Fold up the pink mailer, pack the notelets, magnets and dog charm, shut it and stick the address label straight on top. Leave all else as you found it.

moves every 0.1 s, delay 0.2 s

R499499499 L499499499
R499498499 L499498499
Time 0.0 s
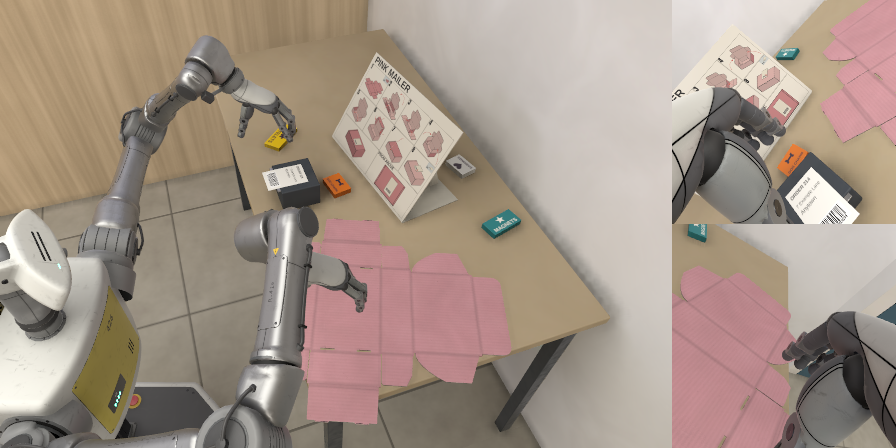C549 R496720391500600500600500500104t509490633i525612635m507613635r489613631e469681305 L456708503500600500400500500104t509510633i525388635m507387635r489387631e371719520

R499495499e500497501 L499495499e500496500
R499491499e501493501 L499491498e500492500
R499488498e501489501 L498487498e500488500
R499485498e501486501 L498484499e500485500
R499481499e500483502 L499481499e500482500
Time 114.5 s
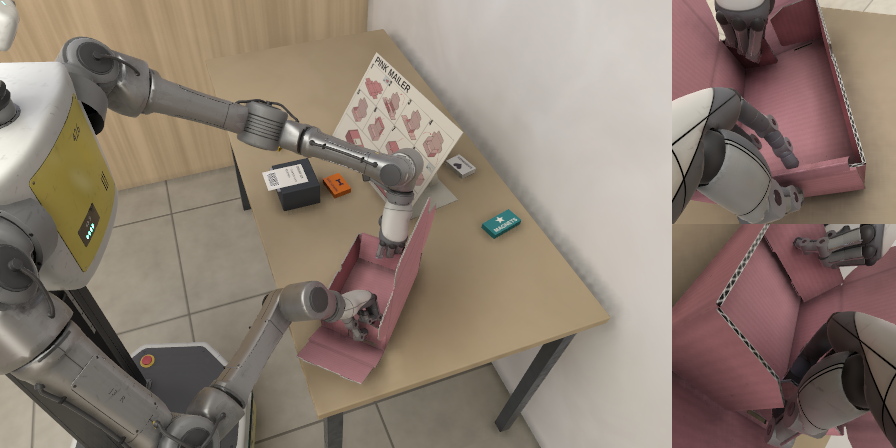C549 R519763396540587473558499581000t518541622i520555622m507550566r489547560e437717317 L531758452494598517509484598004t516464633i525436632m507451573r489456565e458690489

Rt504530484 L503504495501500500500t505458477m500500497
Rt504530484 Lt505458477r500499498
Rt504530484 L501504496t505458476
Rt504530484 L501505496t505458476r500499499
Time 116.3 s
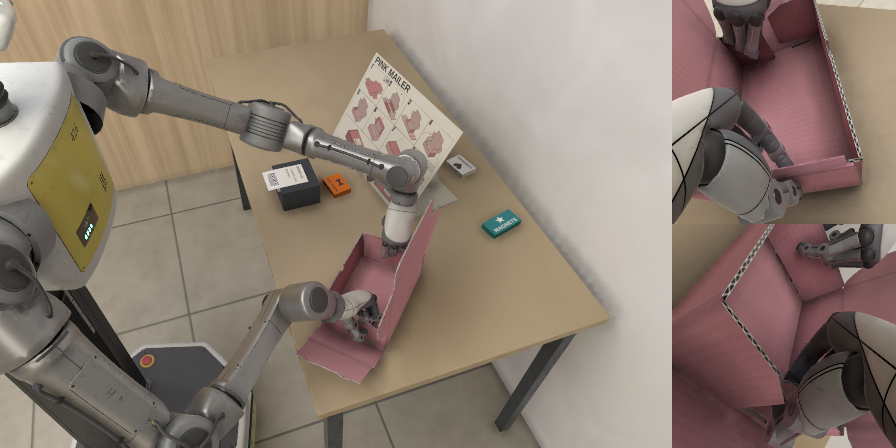C549 R519763396540587473558499581000t518541622i520555622m507550565r489547560e437717317 L533758452494598518512483598001t517461633i519437632m507451568r489453560e460688486

R497508489501495501500t504530484 L488503492t505461480
R496507487501495501500t504530484 L485502490t505462480i504525487
R496507487500496501500t504529484 L484501489500500500500t505462480
R497507487500496501500t504529484 L485501488t505462480
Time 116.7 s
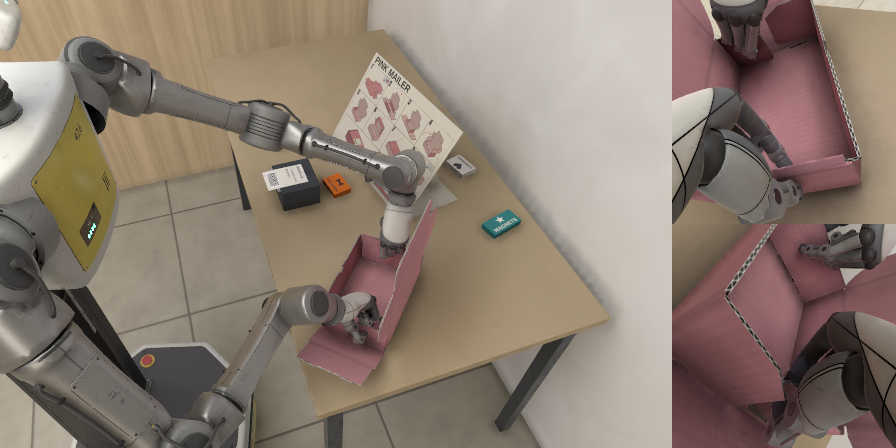C549 R519763394541588475554499584000t518541622i520555622m507550565r489547560e437715312 L530758451494598518511483598001t517461633i518437632m507451568r489453560e457692490

R497507488501495501500t504529484 L486501489t504463480
R496507488500495500500t504529484 L487501488t504463480
R496507488500495500500t504529484 L487501488t504463480
R497507489500496501500t504529484 L488501489t504463481
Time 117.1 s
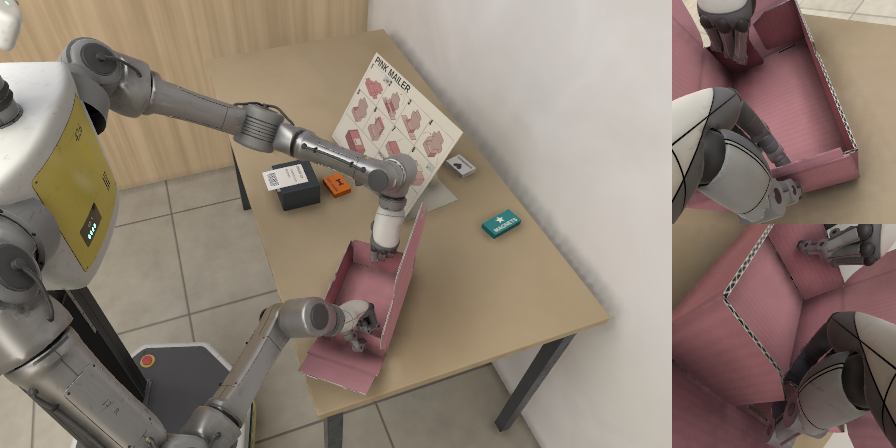C549 R518763389543588478548499588000t518541622i520555622m507550565r489547560e436713305 L524758447495598518511483598000t517460633i518437632m507451568r489453560e453695493

R497507490500497501500t504529484 L490501490t504463481
R498507493500497501500t504529484 L492501492t504463481i505526487
Rt504529484 Lt504464481
Rt504529484 L498501496t504464481
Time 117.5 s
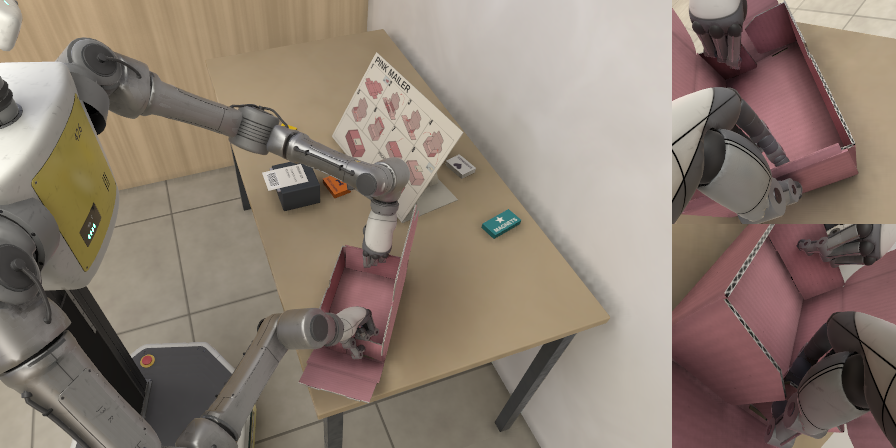C549 R517763386544588480544499590000t518541622i520555622m507550565r489547560e436711302 L521758444495598518511483598000t517460632i517437632m507451568r489453560e450697494

Rt504529484 L499501496499501501500t504464481
R499507498t504529484 Lt503464481
Rt504529484 L499501496500500500500t503464481
Rt504529484 Lt503464481
